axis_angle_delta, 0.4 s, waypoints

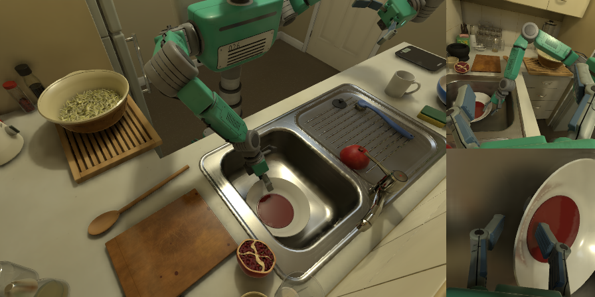R 555 -228 44, 47 19 -86, 87 -28 41, 45. L 500 89 546, -20 -98 -7, -91 15 39, 116. Base. Camera 819 -628 808, -51 37 -78, 58 82 1

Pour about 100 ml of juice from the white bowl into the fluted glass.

right position: 0.2 0.1 -0.3; rotation: 0.45 -0.88 -0.16 0.2
left position: 0.0 0.0 0.0; rotation: -0.20 -0.90 -0.40 0.1
base: 0.0 0.0 0.0
